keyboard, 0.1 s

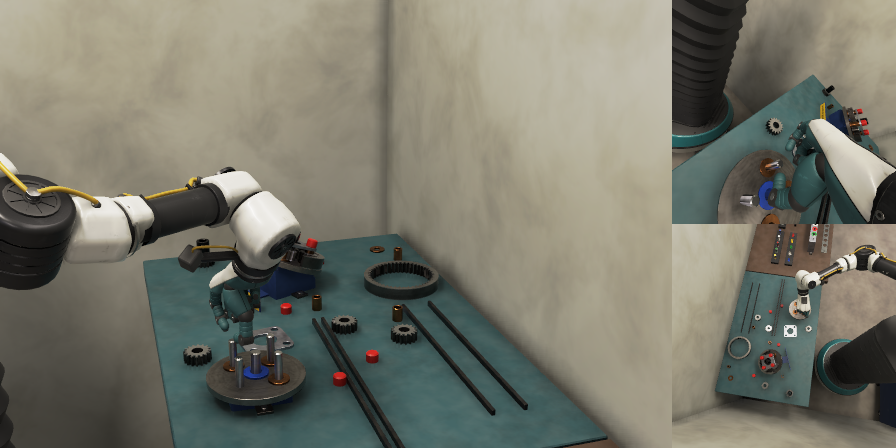R -157 564 1118, 2 100 -3, -51 3 86, 21, tips 17 21 107, 17 72 108, 6 43 71, -10 42 61, -21 40 56. Base. Camera 1491, 0 33 94, 100 1 0

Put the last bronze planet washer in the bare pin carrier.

> d11 r4 w4 e4 little 0 -1 1
